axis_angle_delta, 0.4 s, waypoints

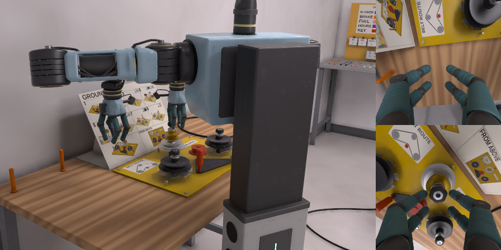R 471 17 146, 0 0 -100, 98 -21 0, 39, tips 18 -28 131, 19 28 131, -19 27 131, -19 -26 131. L 341 301 166, 0 0 -100, -92 -39 0, 28, tips 19 22 131, 19 -22 131, -19 -22 131, -19 21 131. Base. Camera -892 616 608, 86 -41 -30, -42 -91 2

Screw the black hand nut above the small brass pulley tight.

right position: 1.8 0.7 0.0; rotation: 0.01 0.00 1.00 61.7; gripper: 3.9; thumb: 0.0 0.0 0.0; index: 0.0 0.0 0.0; middle: 0.0 0.0 0.0; ring: 0.0 0.0 0.0
left position: 0.0 0.0 0.0; gripper: 2.8; thumb: 0.0 0.0 0.0; index: 0.0 0.0 0.1; middle: 0.0 0.0 0.1; ring: 0.0 0.0 0.0
base: 0.0 0.0 0.0
